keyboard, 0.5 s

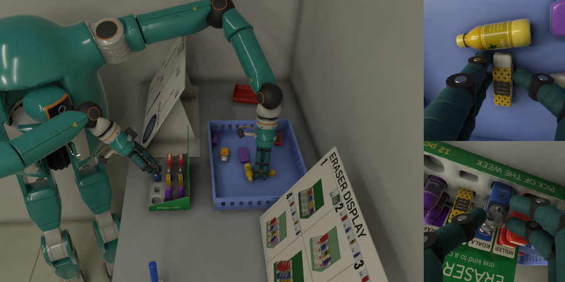R -162 798 815, 62 78 -1, -31 26 91, 20, tips 0 -16 145, 12 23 147, -12 19 145. L 161 837 849, -3 97 -24, 17 24 96, 21, tips 0 27 143, 12 -12 156, -12 -10 156. Base. Camera 862, 1 65 76, 100 -2 0

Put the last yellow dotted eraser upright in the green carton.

R> d10 f7 k1 j8 x15 L> x1 thumb 0 0 -1
